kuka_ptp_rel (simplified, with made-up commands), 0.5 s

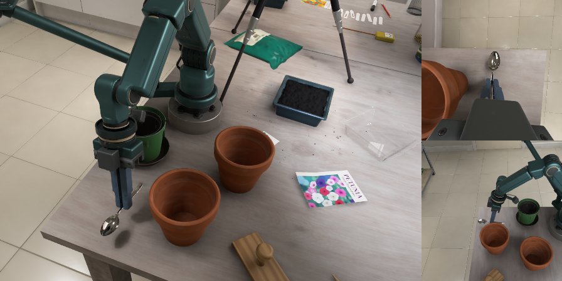R joints 29 33 94 10 40 -4, 310 -185 56, 26 -1 -96, -51 -85 -13, 5. Camera 719 -128 613, -70 18 -69, 17 98 8

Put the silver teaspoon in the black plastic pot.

PTP_REL {A1 1.47, A2 -3.67, A3 -10.91, A4 -5.89, A5 31.72, A6 -4.42}
GRIP(0.0)
